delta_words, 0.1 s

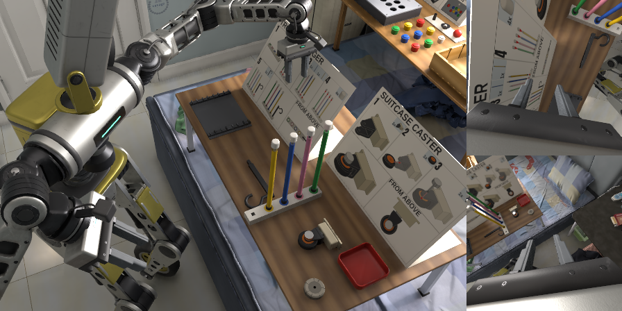R -159 695 383, 64 77 4, 7 -1 -100, 38. L 191 906 1098, 5 99 -15, -88 -3 -47, 46. Base. Camera 1455, 0 76 65, 100 0 0

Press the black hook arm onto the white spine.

R right 0 tipaway 0 L left 24 down 27 near 41 tipaway 5 tipleft 2 B500500500
